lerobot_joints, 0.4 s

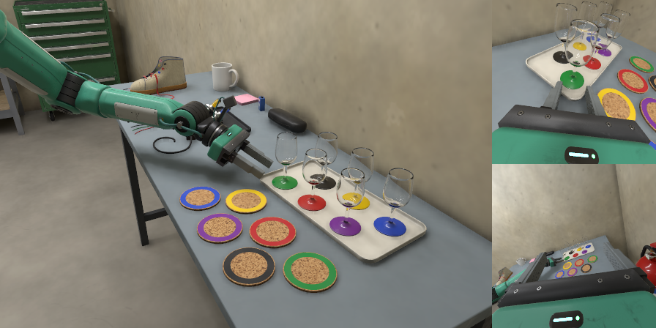R joints 31 14 -17 132 -121 65 7, 516 -15 392, 45 89 -7, 86 -46 -23, 110. L joints -25 44 20 103 -132 25 -1, 522 595 35, 90 7 -44, 8 -100 1, 44. Torso joints 677. Camera 866 -92 468, -43 76 -48, 87 49 -1
{"right_j1.pos": 30.6, "right_j2.pos": 14.0, "right_j3.pos": -17.4, "right_j4.pos": 131.6, "right_j5.pos": -120.6, "right_j6.pos": 65.4, "right_j7.pos": 6.5, "right_grip.pos": 100, "left_j1.pos": -24.8, "left_j2.pos": 43.5, "left_j3.pos": 20.4, "left_j4.pos": 102.9, "left_j5.pos": -131.6, "left_j6.pos": 24.6, "left_j7.pos": -1.1, "left_grip.pos": 40, "t1.pos": 677.4}

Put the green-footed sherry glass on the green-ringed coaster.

{"right_j1.pos": 30.7, "right_j2.pos": 14.0, "right_j3.pos": -17.4, "right_j4.pos": 131.7, "right_j5.pos": -120.6, "right_j6.pos": 65.5, "right_j7.pos": 6.6, "right_grip.pos": 100, "left_j1.pos": -15.8, "left_j2.pos": 45.5, "left_j3.pos": 14.4, "left_j4.pos": 96.5, "left_j5.pos": -131.1, "left_j6.pos": 25.0, "left_j7.pos": -2.3, "left_grip.pos": 40, "t1.pos": 676.8}
